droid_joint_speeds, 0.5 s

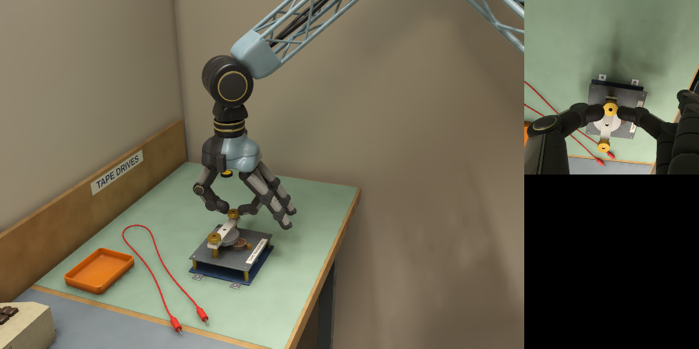R joints 42 54 55 102 -55 55 -147, 726 -47 86, -1 0 -100, -100 -7 1, 18, tips 0 -23 158, 30 112 167, 0 18 160, -30 116 164. Torso joints 548. Camera 361 792 610, 31 -85 -43, -94 -33 -2

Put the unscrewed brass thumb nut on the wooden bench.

[0.01, -0.02, 0.02, 0.00, 0.02, 0.02, -0.01, 0.98, 0.000, 0.000, 0.000, 0.000, 0.000, 0.000, 0.000, 0.000, 0.000, 0.000, 0.000, 0.000, 0.000]
